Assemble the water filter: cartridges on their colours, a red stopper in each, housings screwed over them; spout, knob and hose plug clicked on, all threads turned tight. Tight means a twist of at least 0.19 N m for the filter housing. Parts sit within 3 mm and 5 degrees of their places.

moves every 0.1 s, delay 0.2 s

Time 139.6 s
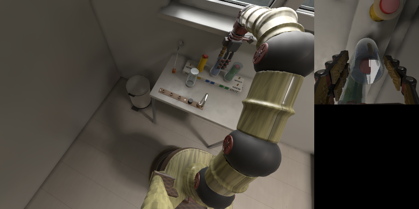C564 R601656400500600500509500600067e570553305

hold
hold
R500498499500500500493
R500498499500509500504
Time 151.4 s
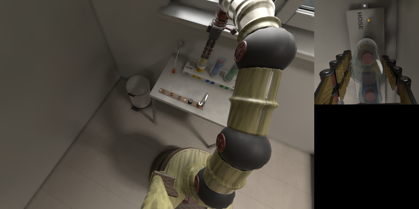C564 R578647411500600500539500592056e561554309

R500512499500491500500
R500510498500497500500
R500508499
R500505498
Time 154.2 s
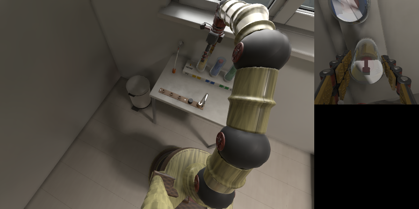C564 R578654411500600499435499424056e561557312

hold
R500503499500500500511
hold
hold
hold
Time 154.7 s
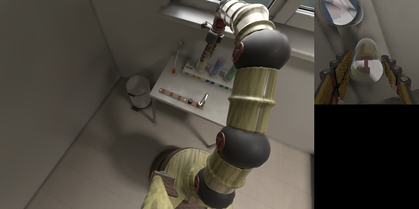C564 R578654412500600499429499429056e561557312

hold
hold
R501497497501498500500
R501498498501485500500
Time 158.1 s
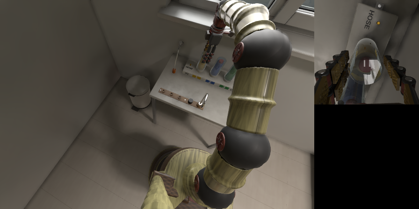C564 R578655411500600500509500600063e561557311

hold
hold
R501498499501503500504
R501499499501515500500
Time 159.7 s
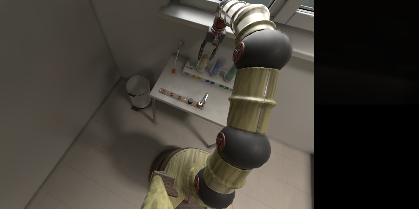C564 R578655411499600500595501468056e562557311

R501499500500558499500
R501499500500558499500
R501499500500557499500
R501499500500557499500
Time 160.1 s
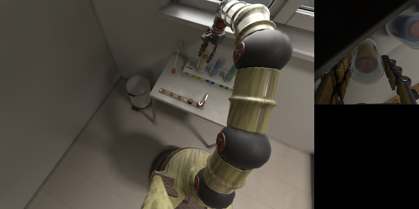C564 R578655411499600500540501408056e562557311

R501499500500556500500
R501499500500550500500
R501499500500541500500
R501499499500524500500
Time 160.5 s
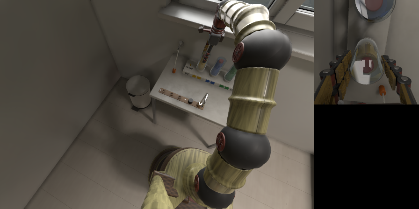C564 R578655411500600500461500408056e562557311

R501498499500509500500
hold
R501498499500500500500
hold
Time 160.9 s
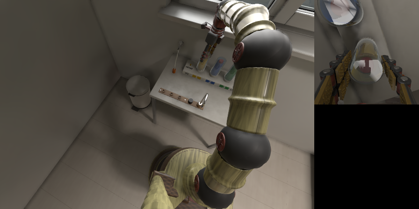C564 R578655411500600500429500430056e561557311

R501498500500500500511
hold
hold
hold
hold
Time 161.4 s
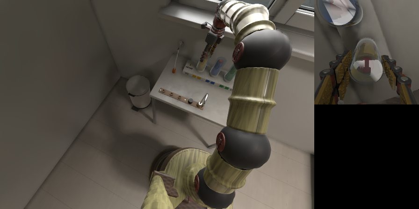C564 R578655411500600500428500430059e561557311

R500498497
R500498498500497500500
R500498498500484500500
R501498499500469500500
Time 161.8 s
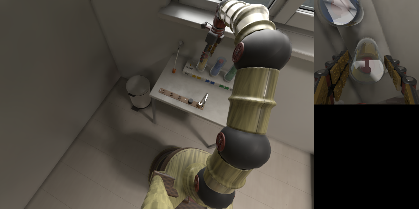C564 R578655411500600500429500430067e561557311

R501498499500456500500
R501498499500448500500
R500498498500443500500
R500499498500442500500
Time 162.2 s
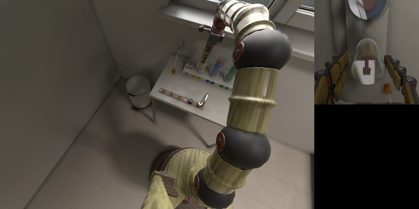C564 R578655411500600500469500405067e561557311

R500498499500442500500
R501498499500442500500
R501498499500442500500
R501498498499443500500
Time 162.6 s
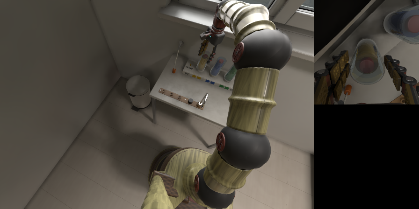C564 R578655411500600500549500413067e561556311

R501498498499443500500
R500498499500443500500
R500499499500442500500
R500498499500442500500
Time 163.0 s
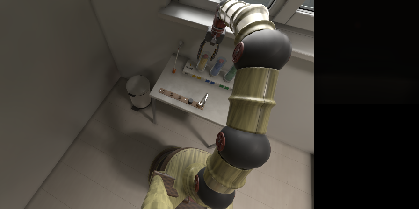C564 R578655411500600500597500476067e561557311

R501498499500442500500
R501498499500443500500
R501499498500443500500
R500499498500444500500
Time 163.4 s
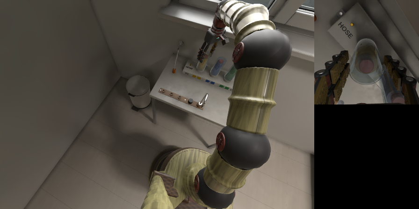C564 R578655411500600500583500556067e561557311

R501498499500450500500
R501497499500459500500
R501498499500476500500
R500498498500491500500
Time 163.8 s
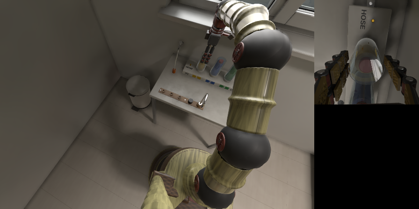C564 R579655411500600500517500599067e561557311

hold
R500498499
R501499499500501500483
hold
hold
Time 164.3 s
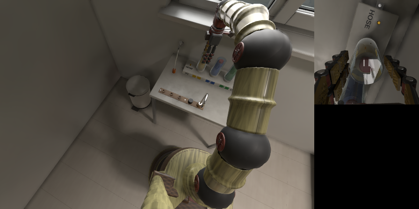C564 R578655411500600500509500600067e561557311

hold
hold
hold
R500498499
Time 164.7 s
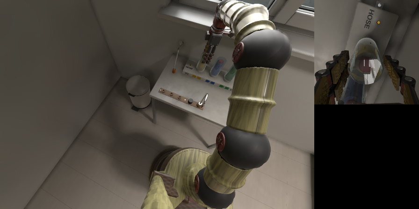C564 R579655411500600500510500600062e561557311

hold
R500498499500502500493
R500498499500515500504
R500498499501530500500
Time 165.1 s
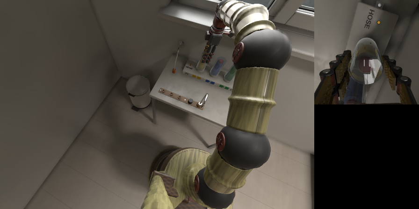C564 R578655411500600500509500600056e561557311

R500498499501544500500
R500498499501553500500
R500498499501557500500
R500498500501558500500
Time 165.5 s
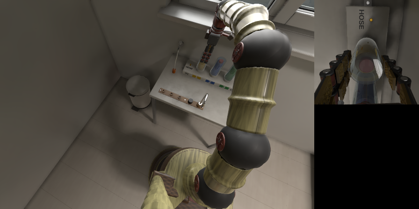C564 R578655411500600499545500589056e561557311

R500498500501558500500
R500498500501558500500
R501498500501557499500
R501498500501557499500
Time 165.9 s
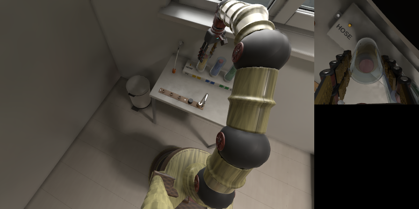C564 R578655411500600499596501528056e561557311

R501498500501558499500
R501498500501558499500
R501498500501558499500
R501498500500558499500
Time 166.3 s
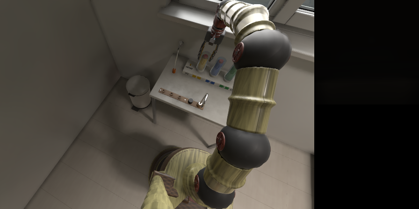C564 R578655411499600499586501449056e562557311

R501498500500558499500
R502498500500558499500
R502498500500557499500
R502498500500556499500
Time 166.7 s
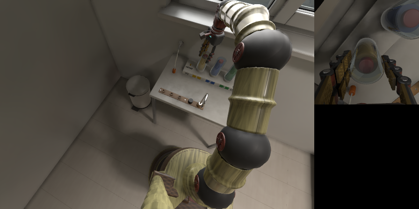C564 R578655411499600500520500402056e562557311

R502498499500550499500
R502498499500541500500
R502498499500524500500
hold
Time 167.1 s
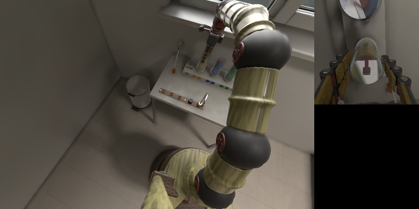C564 R578656411500600500446500416056e562557311

hold
R502498499500500500500
hold
R502498499500500500511
hold
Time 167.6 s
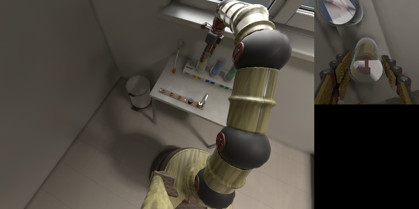C564 R578656411500600500429500430056e562557311

hold
hold
hold
hold
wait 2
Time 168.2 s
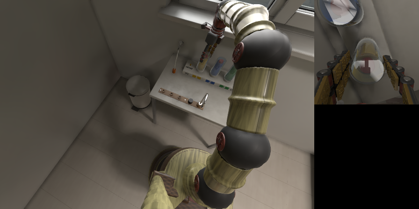C564 R579656411500600500429500430066e561557311

R500498498500497500500
R501498498500485500500
R501498499500470500500
R501498499500456500500
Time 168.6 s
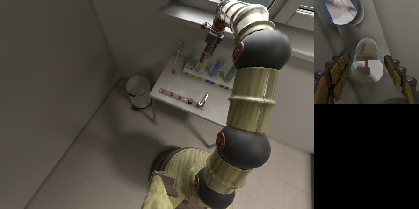C564 R578655411500600500431500427067e561557311

R500498499500447500500
R500498498500443500500
R500498498500442500500
R501498499500442500500
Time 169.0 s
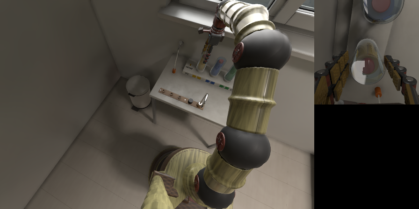C564 R578655411500600500499500400067e561557311

R501499499500442500500
R501499499500442500500
R501498498500443500500
R500497499500443500500
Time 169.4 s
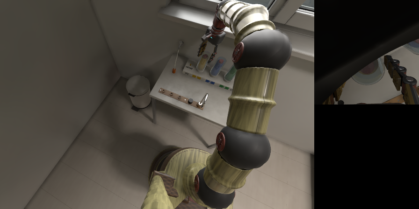C564 R578656411500600500573500432067e561557311

R500498499500442500500
R500499499499442500500
R501499498499443500500
R501498499500443500500
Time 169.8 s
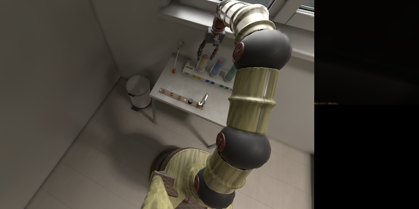C564 R578655411500600500600500497067e561557311

R501498499500442500500
R500498499500442500500
R500498499500444500500
R501498499500450500500
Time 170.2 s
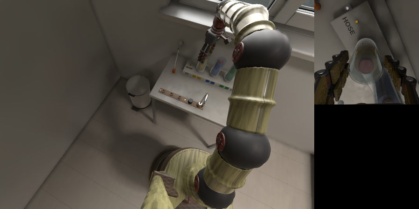C564 R578656411500600500570500571067e561557311

R501498498500460500500
R501498498500476500500
hold
R500498499
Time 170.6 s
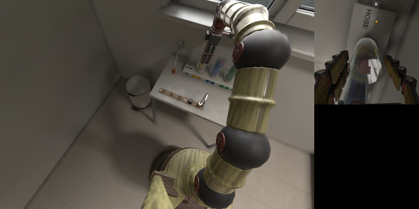C564 R578655411500600500510500599067e561557311

hold
R500499499500500501482
hold
hold
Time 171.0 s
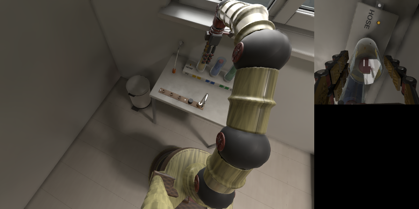C564 R578655411500600500509500600068e561557311

hold
hold
hold
hold
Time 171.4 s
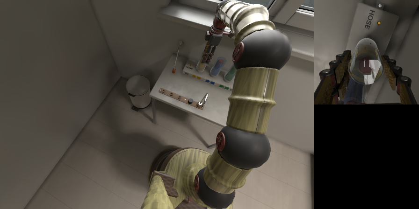C564 R578656411500600500509500600057e561557311

hold
R501498499501503500504
R501498499501515500500
R501498499501530500500
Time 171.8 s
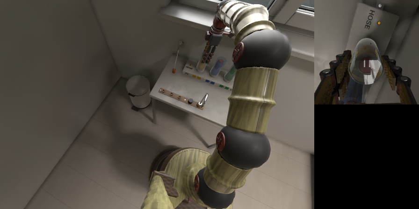C564 R578656411500600500509500600056e561557311

R500498499501545499500
R500498499501553499500
R500498499501557500500
R501498499501558500500
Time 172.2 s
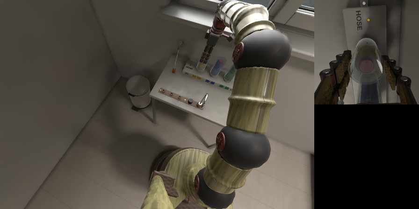C564 R578656411500600499562500578056e561557311

R501498499501558500500
R501498499501557499500
R501498500501557499500
R501498500501558499500
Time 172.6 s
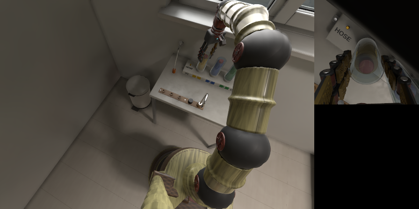C564 R578656411499600499598501518056e562557311

R501498500501558499500
R501498500501558499500
R501498500500558499500
R501498500500558499500
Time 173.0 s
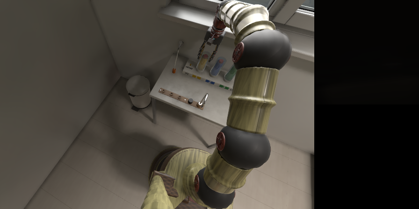C564 R578656411499600500580501440056e562557311

R501498500500557499500
R501498500500557499500
R501498500500558499500
R501498500500557499500
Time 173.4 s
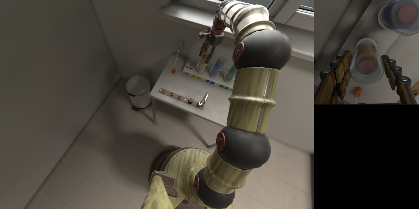C564 R578656411499600500500500400056e562557311

R502498499500550499500
R502498499500540500500
R502498499500524500500
hold
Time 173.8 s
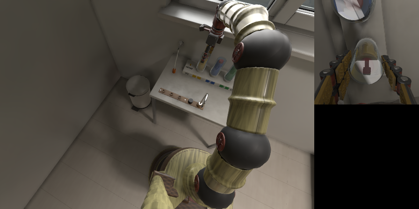C564 R578656411500600500440500420056e562557311

hold
hold
R502498499500500500511
hold
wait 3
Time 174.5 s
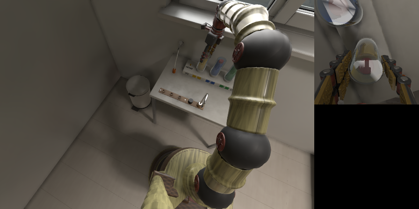C564 R578656411500600500428500430056e562557311

hold
hold
R499498498
R500498498500491500500
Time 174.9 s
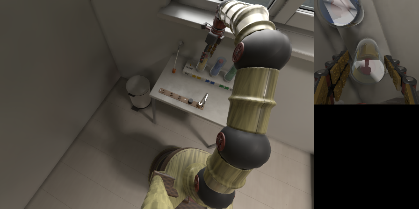C564 R579656411500600500429500430067e561557311

R500498499500477500500
R501498499500462500500
R500498499500451500500
R501498498500445500500
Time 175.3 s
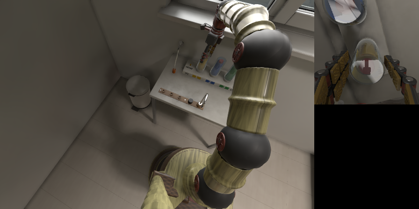C564 R578656411500600500439500420067e561557311

R500498498500442500500
R501498499500442500500
R501499499500442500500
R501499499500443500500
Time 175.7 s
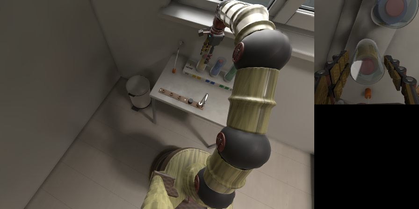C564 R578656411500600500510500400067e561557311

R500498498500443500500
R500498499500442500500
R500498499500442500500
R501498499500442500500
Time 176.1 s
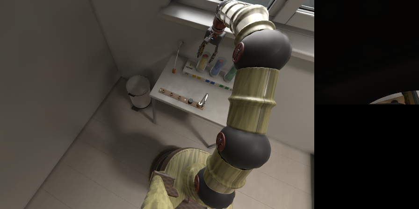C564 R578656411500600500585500448067e561557311

R501498499500443500500
R501498498500443500500
R500499498500442500500
R500498499500442500500
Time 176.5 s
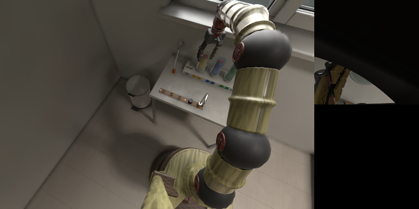C564 R578656411500600500598500517067e561557311

R500498499500442500500
R501498499500447500500
R501499498500454500500
R501498499500468500500
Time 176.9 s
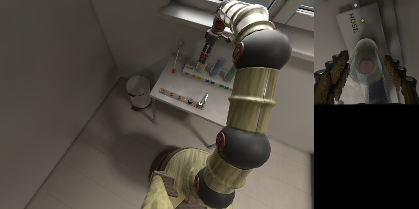C564 R578656411500600500545500589067e561557311

R500498499500484500500
hold
hold
hold
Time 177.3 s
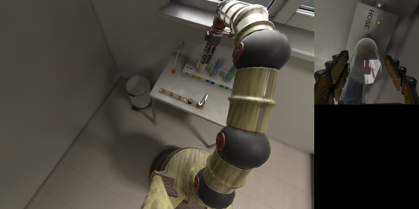C564 R578656411500600500509500600067e561557311

R501498498501501500483
hold
R501498499500500500500
hold
hold
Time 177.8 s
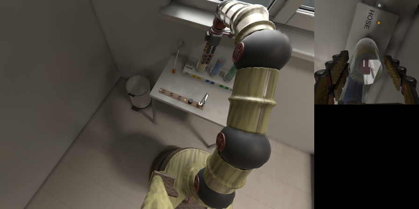C564 R578656411500600500509500600067e561557311

R500498498
hold
hold
hold
